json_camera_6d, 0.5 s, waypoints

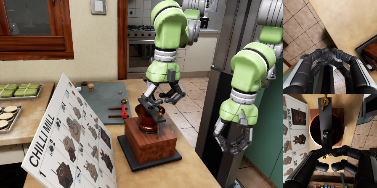R 57 41 621, -5 91 42, 93 -11 35, 0, tips 0 -2 148, 18 11 109, -18 11 109, -18 -11 108. L 257 151 598, -5 91 42, -94 -18 28, 4, tips 18 10 147, 18 -10 147, -18 -10 147, -18 10 147. Base. Camera 490, 5 -91 -42
{"right": {"position": [0.057, 0.041, 0.621], "rotation": [-0.364, -0.402, 0.840, 0.930, -0.112, 0.350], "gripper": 0.000, "thumb": [0.000, -0.002, 0.148], "index": [0.018, 0.011, 0.109], "middle": [-0.018, 0.011, 0.109], "ring": [-0.018, -0.011, 0.108]}, "left": {"position": [0.257, 0.151, 0.598], "rotation": [-0.330, 0.382, -0.863, -0.943, -0.177, 0.282], "gripper": 0.004, "thumb": [0.018, 0.010, 0.147], "index": [0.018, -0.010, 0.147], "middle": [-0.018, -0.010, 0.147], "ring": [-0.018, 0.010, 0.147]}, "base": [0.000, 0.000, 0.000]}

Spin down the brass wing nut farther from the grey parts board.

{"right": {"position": [0.071, 0.054, 0.595], "rotation": [-0.364, -0.406, 0.838, 0.930, -0.115, 0.349], "gripper": 0.000, "thumb": [0.000, 0.002, 0.146], "index": [0.018, 0.011, 0.108], "middle": [-0.018, 0.011, 0.109], "ring": [-0.018, -0.011, 0.108]}, "left": {"position": [0.257, 0.152, 0.598], "rotation": [-0.330, 0.381, -0.864, -0.943, -0.177, 0.282], "gripper": 0.004, "thumb": [0.018, 0.010, 0.146], "index": [0.018, -0.010, 0.147], "middle": [-0.018, -0.010, 0.147], "ring": [-0.018, 0.010, 0.147]}, "base": [0.000, 0.000, 0.000]}
